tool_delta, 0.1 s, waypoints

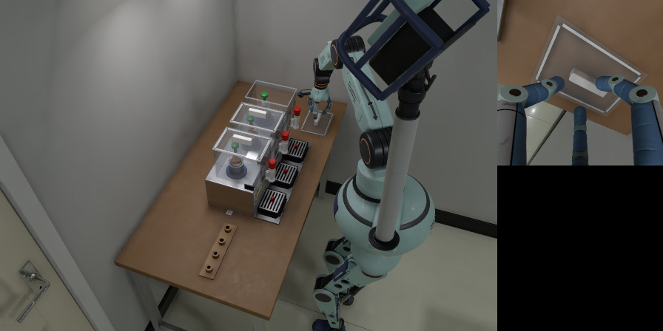R 297 1279 1567, 0 100 0, 36 0 93, 46, tips 0 -31 147, 27 15 147, -27 16 147. Base. Camera 2078, -1 72 69, 100 2 0

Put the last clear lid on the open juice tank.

R500500530500500500501t500500500i501500499m499501499 B500501500
